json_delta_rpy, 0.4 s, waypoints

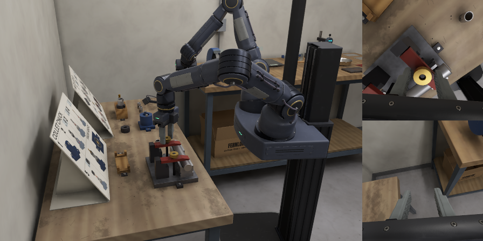R 388 -486 1048, 6 -73 -69, -100 -8 0, 42. L 500 167 965, 0 0 -100, -58 -82 0, 43. Base. Camera 510 1313 1542, -5 -91 -40, -100 6 0

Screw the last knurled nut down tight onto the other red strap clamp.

{"right": {"position": {"x": 0.1, "y": -0.1, "z": 0.0}}, "left": {"position": {"x": 0.1, "y": 0.0, "z": 0.0}, "rotation": {"roll": 0.1, "pitch": 0.2, "yaw": 49.4}}}
